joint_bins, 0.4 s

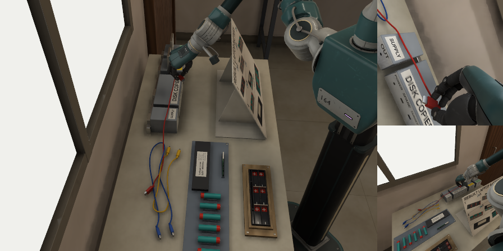R joints 48 125 -93 122 -147 23 -128, 231 -562 155, -13 -29 -95, 97 -22 -7, 7, tips 14 36 124, 24 60 126, 5 56 124, -10 43 56, -22 42 51. Torso joints 741. Base. Camera 825 388 1012, -39 -58 -71, -83 55 1

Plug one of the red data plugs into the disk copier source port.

155 119 116 131 131 189 186 0 128 128 128 128 128 128 128 128 128 128 128 128 128 128 128 128 128 128 128
